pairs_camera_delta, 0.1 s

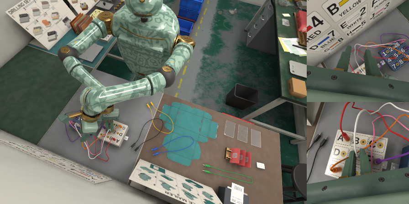R -243 156 796, -1 91 42, -100 3 -9, 10. L -290 137 581, -47 71 53, -39 -71 59, 30. Base. Camera 875, 6 -45 -89

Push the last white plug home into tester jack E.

R: position x=+1 y=-1 z=-2 rotation rx=+0.0 ry=+0.0 rz=-0.1 grip=-10 | L: position x=+0 y=+0 z=+1 rotation rx=+0.2 ry=+0.1 rz=+0.1 | base forward=+0 left=+0 turn_left=+0.0
